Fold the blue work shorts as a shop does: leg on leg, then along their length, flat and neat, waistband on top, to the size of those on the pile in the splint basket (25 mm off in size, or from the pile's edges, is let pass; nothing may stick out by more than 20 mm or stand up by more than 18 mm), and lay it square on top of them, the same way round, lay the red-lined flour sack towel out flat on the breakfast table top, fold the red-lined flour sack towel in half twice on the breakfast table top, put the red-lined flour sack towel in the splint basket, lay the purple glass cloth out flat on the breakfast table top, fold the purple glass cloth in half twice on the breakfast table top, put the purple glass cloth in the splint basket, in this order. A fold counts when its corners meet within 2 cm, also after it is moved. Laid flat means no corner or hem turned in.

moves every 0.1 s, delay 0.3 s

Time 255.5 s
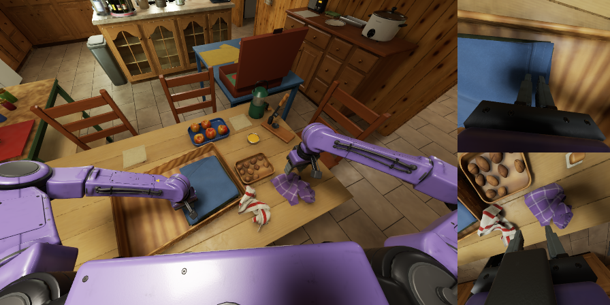C555 R566642328500600500597500525047e627572272 L454676300500600500411500454014e384577284

L500507500
hold
L499503499
L498502498
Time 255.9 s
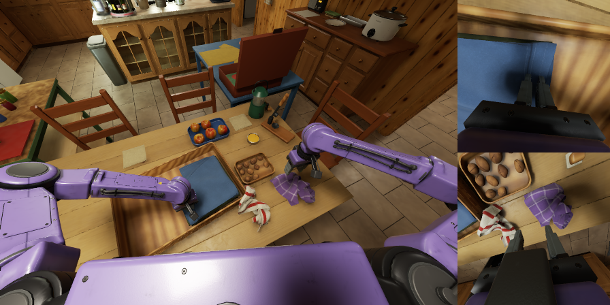C555 R566642328500600500597500525047e627572272 L454681300500600500411500454014e385580285

L496502498
L495501497
L495501497500500500497
L495501497500500500509
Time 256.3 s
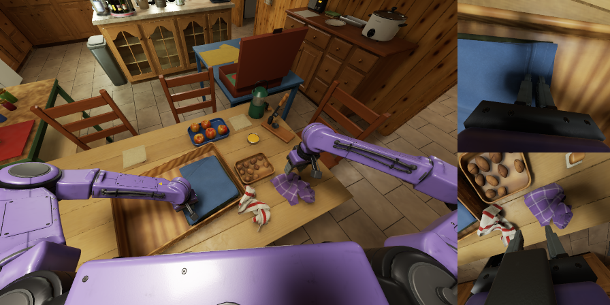C555 R565642328500600500597500525047e626572272 L453682300500600500411500454014e385580285

L495502497
hold
L496501498
L497501498
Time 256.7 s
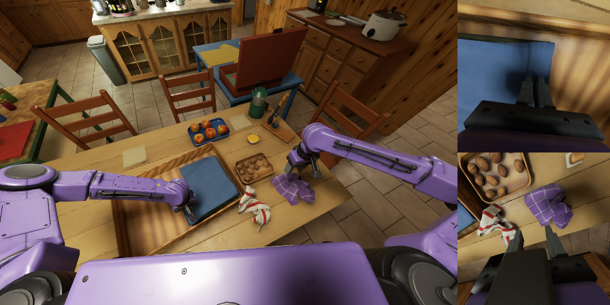C555 R565642328500600500597500525047e627572272 L452682299500600500411501454013e384580283

hold
L498500499
L499497499
L499494499
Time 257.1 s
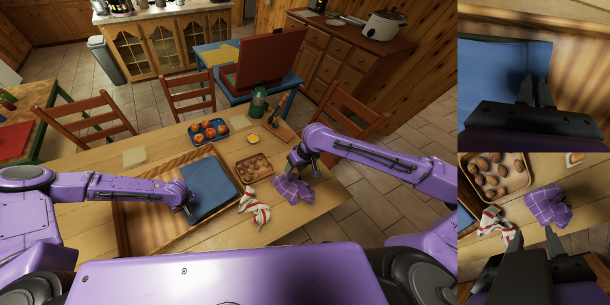C555 R565642328500600500597500525047e626572272 L451682299501600500411501454013e383580282

L500490499
L500486500
L501482501
L505480503e500493500
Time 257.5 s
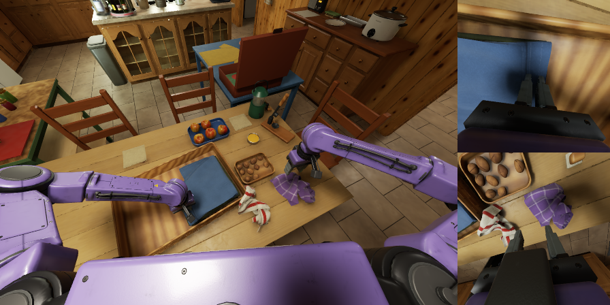C555 R565642328500600500597500525047e627572272 L451681299500600500411500454013e383579282

L511479505500501500500
L519477509500502500500
L526475513500503500500
L531475516500503500500
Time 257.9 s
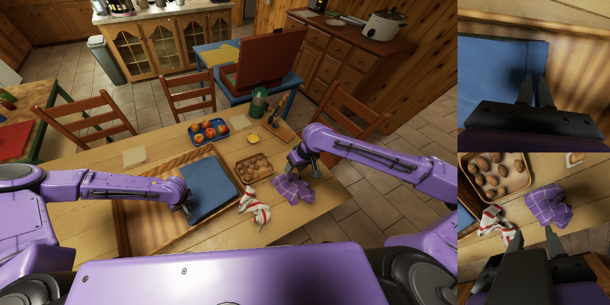C555 R566642328500600500597500525047e627572272 L451675299500600500411500454013e382576282

L533478519500503500500e525492523
L533481521500503500500
L533484523499504500500
L533487526500504500500
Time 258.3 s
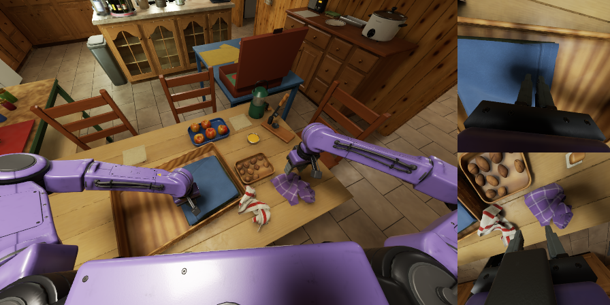C555 R566642328500600500597500525047e627572272 L459667303500600500410500457013e387573287

L532490527500504500500e530498519
L526494523500503500500e523500514
L519496517e516503509
L510499509e509501505
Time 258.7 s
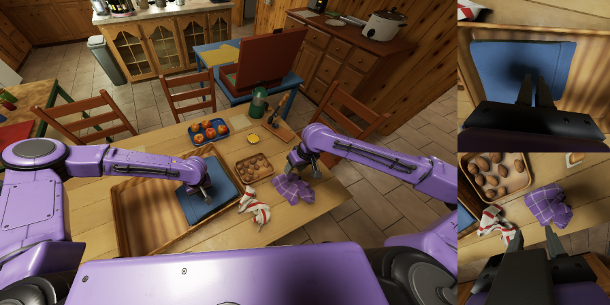C555 R566642328500600500597500525047e627572272 L471661311500600500408500461013e397570295

hold
hold
hold
hold
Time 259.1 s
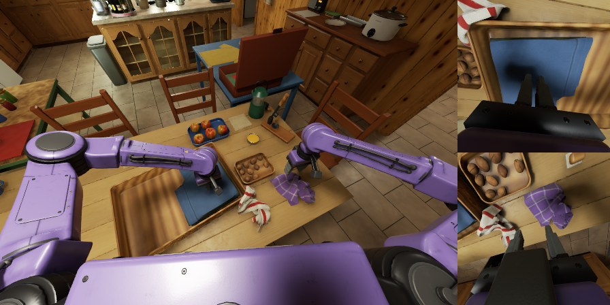C555 R565642328500600500597500525047e626572272 L478659317500600499407499463013e404570299

L496499500500505500515
L492498499500510500500
L487497499500515500500
L485496498500519500500
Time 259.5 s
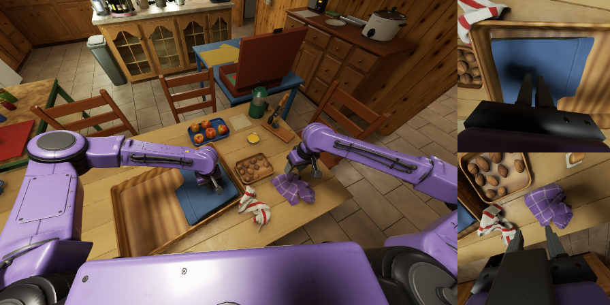C555 R565642328500600500597500525047e627572272 L478659318500600500407500463013e404570300

L484496498500521500500e483500491
L484495497500521500500e482502489
L483496497500521500500
L483496497500521500500
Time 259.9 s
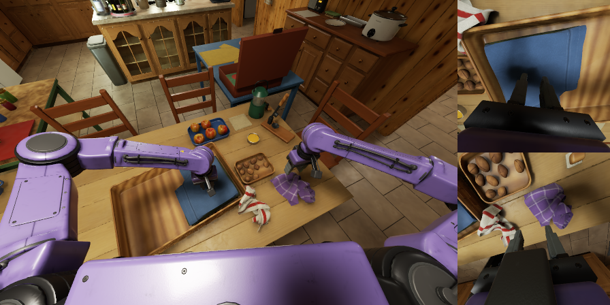C555 R566642328500600500597500525047e627572272 L474658317500600500402500481028e401570298

L483496497500522500500
L483495498500521500500
L483495498500521500500e484500488
L483496498500521500500e485502487
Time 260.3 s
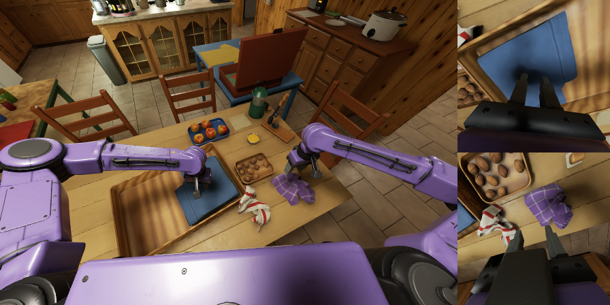C555 R566642328500600500597500525047e627572272 L469657316500600500400500507028e395570294

L483496497500521500500e485502487
L483496497500521500500e486501487
L484495497500521500500e486500487
L484495498500521500500e487500487
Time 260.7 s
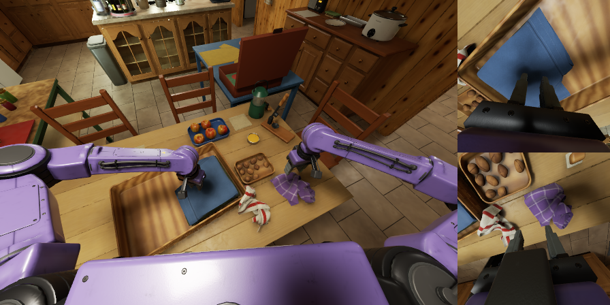C555 R565642328500600500597500525047e627572272 L462655315500600500405500532028e389570290

L483495498500522500500e487500486
L483496498500521500500e487499486
L483496497500521500500e488500486
L483496497500521500500e488500486
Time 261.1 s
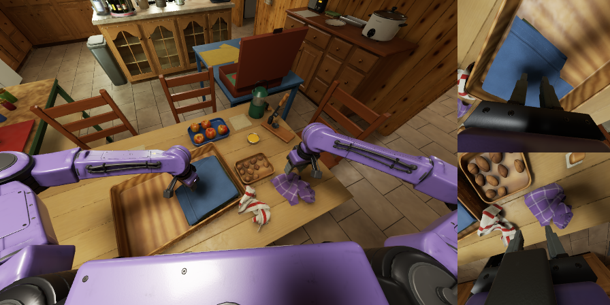C555 R566642328500600500597500525047e627572272 L458653314500600500415500553028e384570285

L483496498500521501500e489500485
L483495498500521501500e489501485
L484495497499521500500
L483496497499521500500
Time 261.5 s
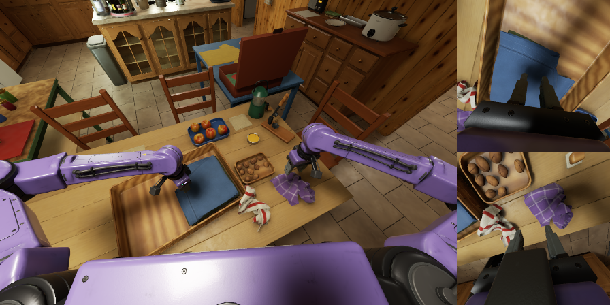C555 R566642328500600500597500525047e627572272 L451652314501600500434500575028e380570279

L483496498500521500500
L483496498500521500500
L487496498500517500500
L491497498500513500500
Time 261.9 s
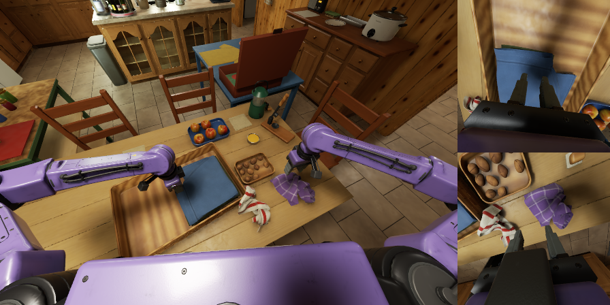C555 R566642328500600500597500525047e627572272 L445651313500600500455500589028e376570274

L495499499
hold
hold
L500500500
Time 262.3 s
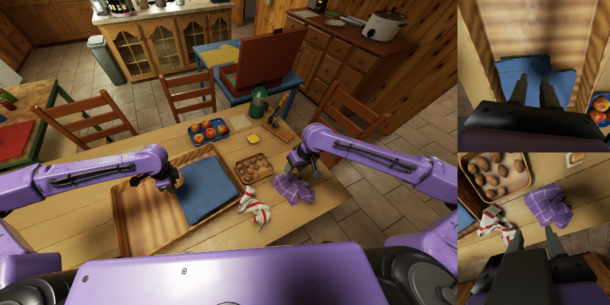C555 R566642328500600500597500525047e627572272 L441649312500600500473500596028e373570269

hold
L502500500
L509500504500499500500
L519502509500497500500
L531504514500495500500e521501534
L539506518500493500500e528503540
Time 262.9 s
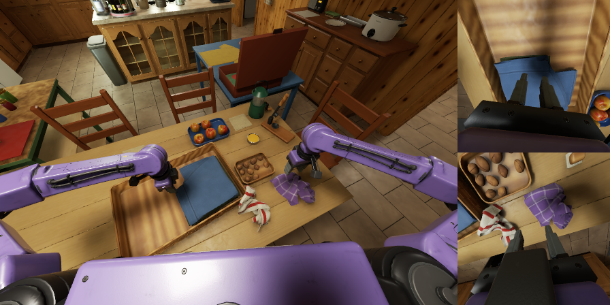C555 R566642328500600500597500525047e627572272 L440649312500600500475500597028e373570269

L544509519500493500500e533506540
L544511519500492500500e536506539
L544513518500492500500e538508536
L543515518501492500500
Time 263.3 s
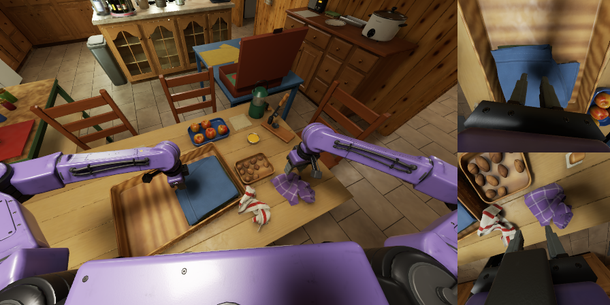C555 R566642328500600500597500525047e627571272 L451651317500600500469500595028e379570278

L543517518501492499500
L542519518501492499500
L542520517500492499500e540514522
L541521517500492500500e541517519
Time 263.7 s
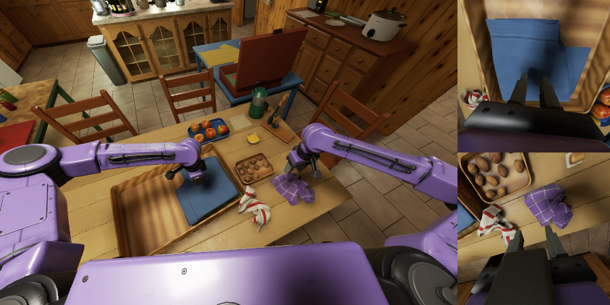C555 R566642328500600500597500525047e627572272 L464655323499600499461500592028e392573292

L540524516501493500500e542519516
L537526514501494500500e540519512
L529524511501496499500e532517508
L520519508501497499500e522514504
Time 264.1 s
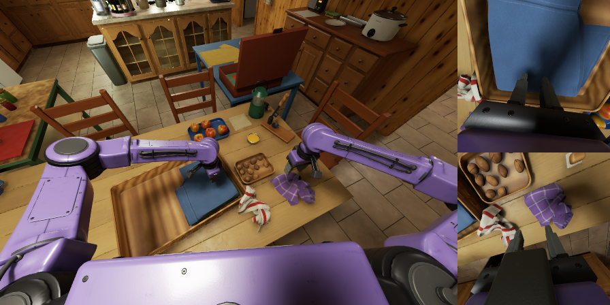C555 R565642328500600500597500525047e627572272 L481663330500600499451501587028e406577300

L510516505e512512501
L504516502500499500500
L501516501
L501514500
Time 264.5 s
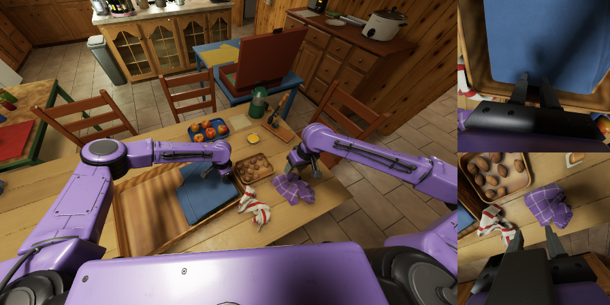C555 R565642328500600500597500525047e626572272 L491670334500600500447500585028e418583304

L502512500
L501510501
L501509501
L501508500
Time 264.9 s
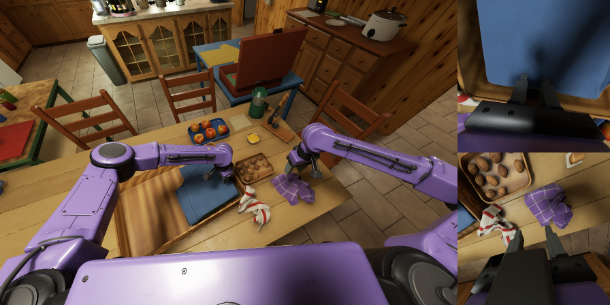C555 R566642328500600500597500525047e627572272 L492676334500600499447500585028e422586304

L501506500
L501505500
L501504500
hold
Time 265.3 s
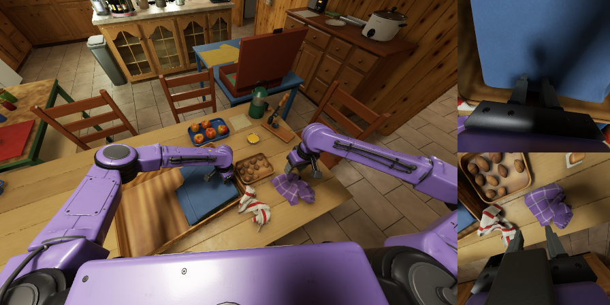C555 R566642328500600500597500525047e627572272 L492679334500600499447500585028e423588304

L500502500
hold
L500499500
L500496500
L500491500
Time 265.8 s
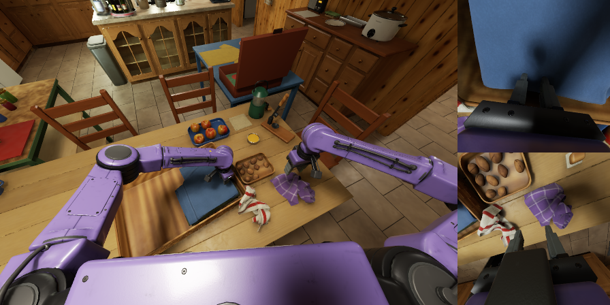C555 R566642328500600500597500525047e627572272 L492680335500600500447500584028e424588304

L499487499e494495500
L495480498500503500500e489490500
L489474496500507500500e483488499
L481466494500513500500
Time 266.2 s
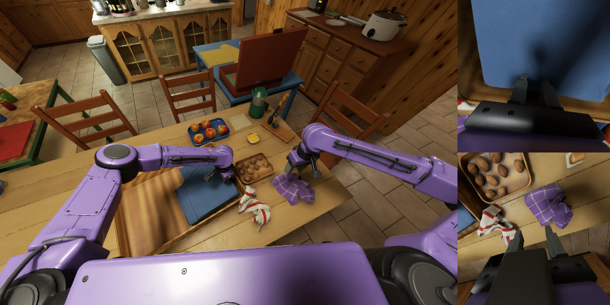C555 R565642328500600500597500525047e627572272 L492678334500600500447500585028e423587304

L474462491500516500500
L467460492500518500500
L463461493500519500500e459479486
L460464495499520500500e459481483
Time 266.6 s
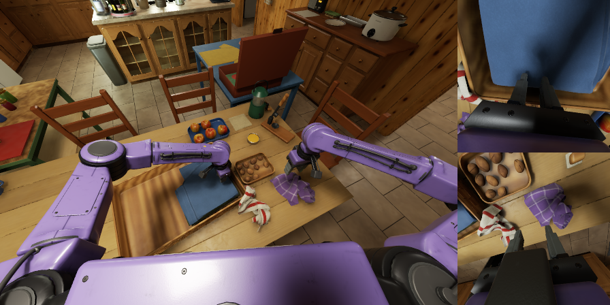C555 R565642328500600500597500525047e626572272 L488669333500600500455500589028e418583303

L458466497499520500500e460485480
L455469499499519500500e461487477
L453471501500518500500
L451475502500517500500
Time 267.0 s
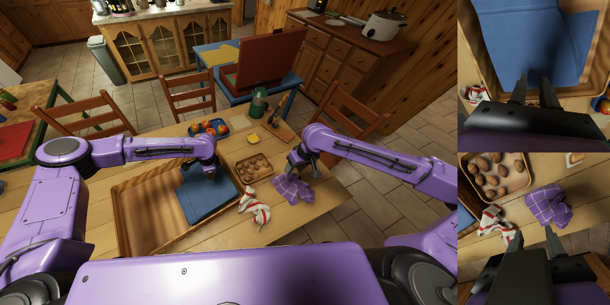C555 R566642328500600500597500525047e627572272 L477657331500600501474500596028e404575299

L451479503500517501500
L460484503499514501500e475496477
L471489503499510501500
L484495502
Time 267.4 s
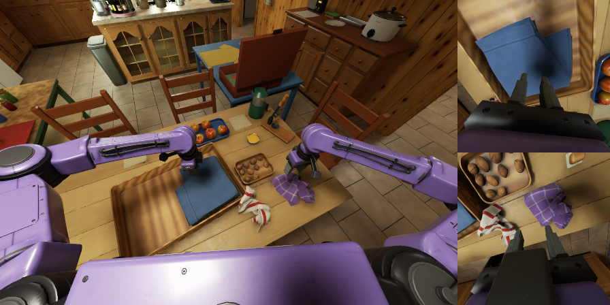C555 R566643328500600500597500525047e627572272 L459646331501600501498499600028e390571290

hold
hold
L500501500500500500500
hold
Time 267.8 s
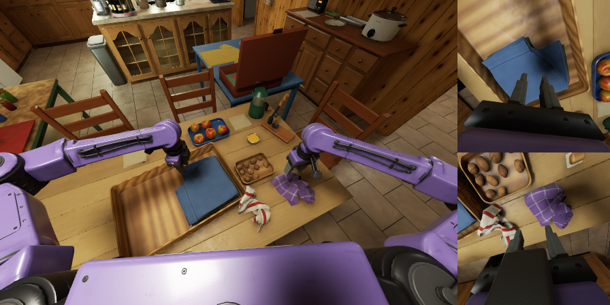C555 R566642328500600500597500525047e627572272 L449642331500600500510500600028e383569283

hold
B499500500
B491500500
B477500500
B461500500
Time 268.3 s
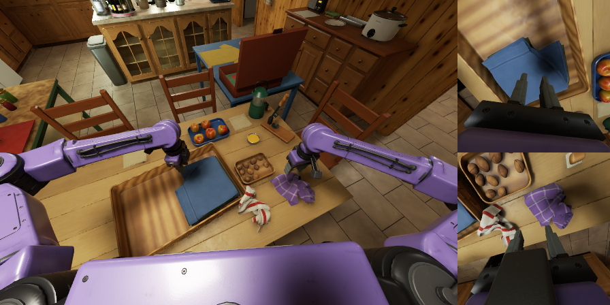C555 R566642328500600500597500525047e627572272 L449642331500600500510500600028e383569283

B448500500
B442500500
B442500500
B450500500
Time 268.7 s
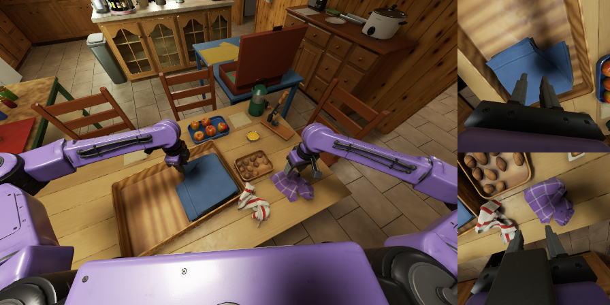C556 R566643327500600499597501525047e627571270 L449643331500600499510501600028e383569281

B462500500
B479500500
hold
hold
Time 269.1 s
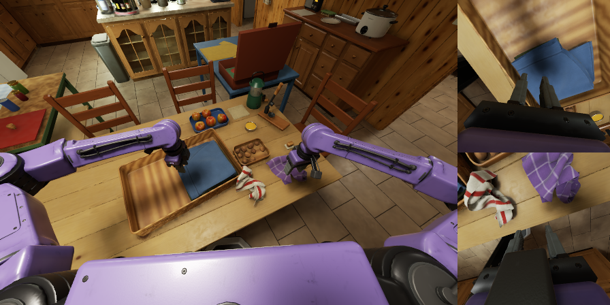C555 R565642329500600501597500525047e626572274 L449642332500600500510500600028e383570285

hold
hold
hold
hold
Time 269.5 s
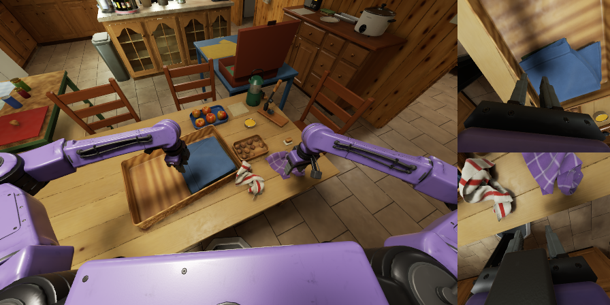C555 R566642328500600500597500525047e627572272 L449642332500600500510500600028e383570284

hold
L500500501
hold
hold
